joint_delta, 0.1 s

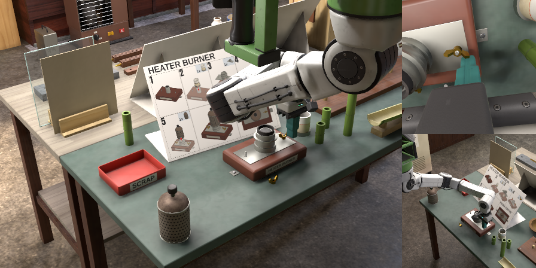R joints -18 58 89 86 -58 -89 -69, 732 -254 70, 0 0 -100, 2 -100 0, 0. Torso joints 497. Base. Camera -251 776 911, 70 -49 -51, -59 -81 -3

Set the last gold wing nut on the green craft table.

R492499499502501500507500 B500500500
